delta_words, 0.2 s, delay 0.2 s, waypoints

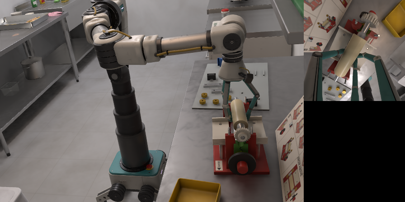R 189 580 930, -1 100 0, -99 -1 15, 23, tips 0 -39 199, 5 6 199, -3 6 200. Base. Camera 727, -6 46 89, 99 13 0

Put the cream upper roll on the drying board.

R right 14 up 85 away 51 ccw 1 open 10t500523494i474482485m527481484 B500501500
